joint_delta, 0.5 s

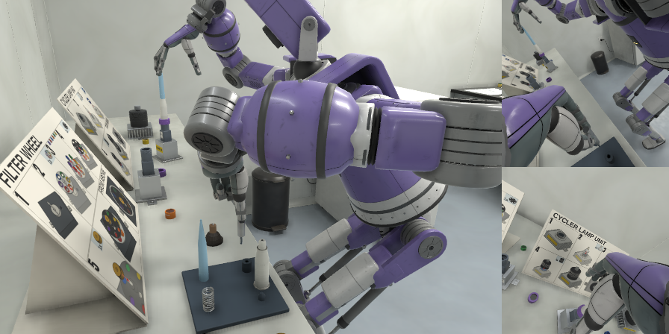R joints 121 60 -35 118 -99 115 -133, 454 -268 304, 0 0 -100, 100 0 0, 96, tips 15 -12 123, 21 106 124, 4 106 125, -13 107 122. L joints 92 102 -53 123 134 -79 -60, 304 304 122, -17 -2 -99, -12 99 0, 2, tips 15 -34 124, 16 -58 125, 6 -44 69, -10 -41 60. Torso joints 294. Base. Camera 335 871 423, -8 -93 -36, -100 9 0

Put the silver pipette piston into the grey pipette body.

R500500500499500500500500 L558278584521364517878498t501489497i501510497m500500495r500499497 B500500500
